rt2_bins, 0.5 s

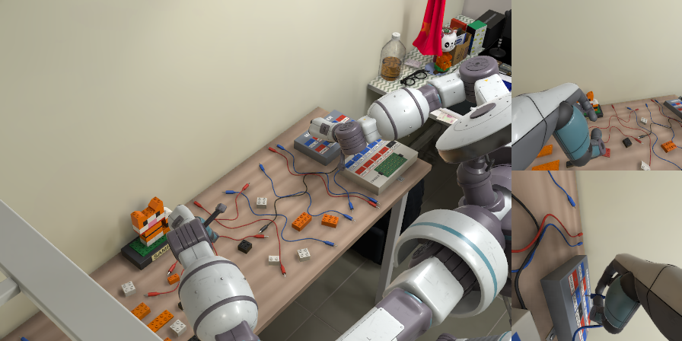R 771 -323 86, 26 -75 -61, 96 25 10, 0, tips 24 45 133, 27 70 135, 8 56 78. L 637 398 278, 0 -58 -82, -100 0 0, 8, tips 25 -38 133, 26 -78 135, 9 -54 93. Camera -244 1157 1560, 50 -54 -68, -74 -67 -1

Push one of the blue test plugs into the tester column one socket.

0 128 127 124 126 128 128 255 128 128 128 128 128 128 128 128 128 128 128 128 128 128 128 237 128 128 128 128 128 128 128 128 128
